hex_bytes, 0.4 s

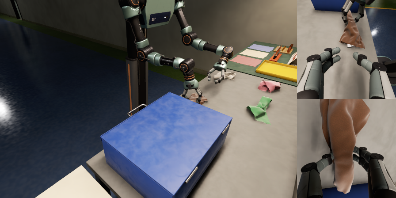R 288 594 921, 28 95 -11, 89 -30 -33, 38, tips 0 -35 145, 12 20 147, -12 20 147. L 447 532 1084, -50 64 -58, -75 0 66, 30, tips 0 24 145, 12 -23 146, -12 -23 146. Base. Camera 1458, 0 54 84, 100 0 0

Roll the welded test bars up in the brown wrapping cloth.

87C85C81E800800800D1380080080080080080080080080080C80180C800800800C268008008008008008008008008007CD728805
